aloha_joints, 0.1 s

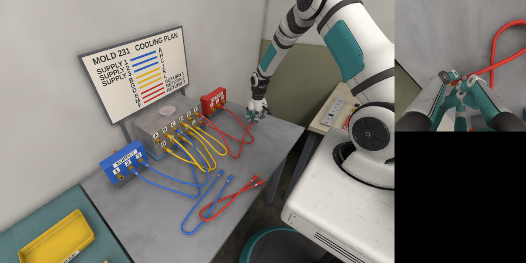R joints 35 49 98 -5 29 -45, 512 -333 51, 3 -7 -100, 97 25 1, 15, tips 0 -10 148, -15 4 119, 8 15 150, -10 15 150, 21 7 91. Torso joints 774. Base. Camera 140 459 678, 57 -53 -63, -73 -68 -9
[0.616, 0.857, 1.717, -0.091, 0.499, -0.794, 0.09, 0.000, -0.010, 0.148, -0.015, 0.004, 0.119, 0.008, 0.015, 0.150, -0.010, 0.015, 0.150, 0.021, 0.007, 0.091, 0.774, 0.000, 0.000, 0.000]

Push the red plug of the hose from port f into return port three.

[0.606, 0.832, 1.683, -0.064, 0.544, -1.009, 0.00, 0.000, 0.009, 0.135, -0.016, 0.005, 0.116, -0.001, -0.002, 0.140, 0.000, -0.002, 0.140, 0.020, 0.006, 0.094, 0.774, 0.000, 0.000, 0.000]
